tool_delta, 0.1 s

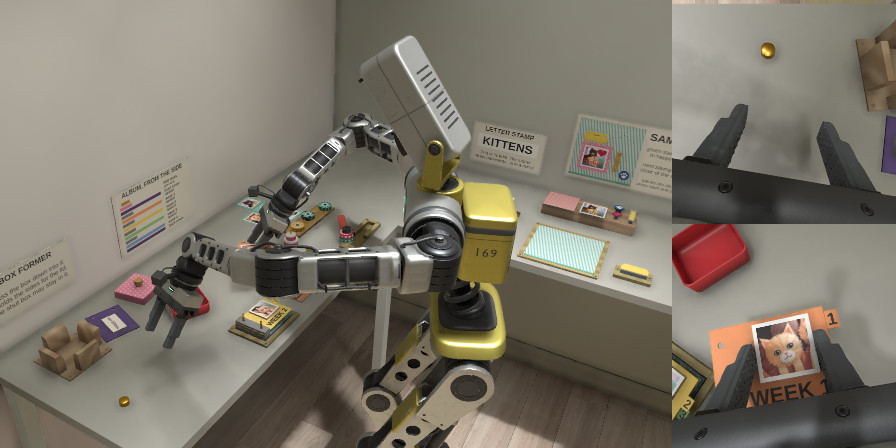R -199 903 1419, -56 82 -13, -23 0 97, 54. L -362 904 1052, -41 83 -39, -69 0 73, 66. Base. Camera 1007, 1 50 86, 100 -3 0

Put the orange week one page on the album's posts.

R494463495489500517498 L500500500 B500500500
